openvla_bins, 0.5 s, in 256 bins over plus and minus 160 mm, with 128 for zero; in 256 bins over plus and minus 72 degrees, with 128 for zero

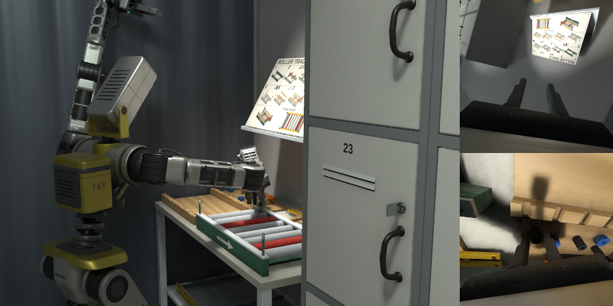R 114 193 1978, 20 91 37, -75 -10 66, 29. L -263 -505 1822, 93 31 -19, 21 -3 98, 41. Camera 551, -1 -99 -16

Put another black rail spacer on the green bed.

128 136 130 128 128 128 67 128 128 128 128 128 128 94
